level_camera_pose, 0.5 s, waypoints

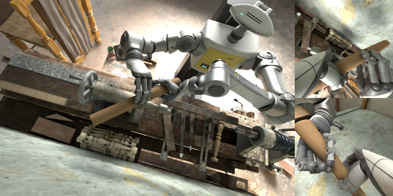R 32 509 162, -5 53 -85, 35 -79 -51, 34, tips 14 24 134, 25 73 135, 7 75 135, -11 74 131. L 82 527 236, -85 13 51, 14 -87 46, 0, tips 18 -45 130, 25 -61 133, 6 -57 132, -11 -59 131. Camera 1717, 11 95 31, 99 -11 0
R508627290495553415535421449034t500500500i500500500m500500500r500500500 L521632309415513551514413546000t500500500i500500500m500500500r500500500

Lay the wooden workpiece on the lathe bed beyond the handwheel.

R508627291495553415535421449019t502528492i499486496m500492497r500495499 L521632309415513551514413547043t495525504i500478502m500477503r500478500
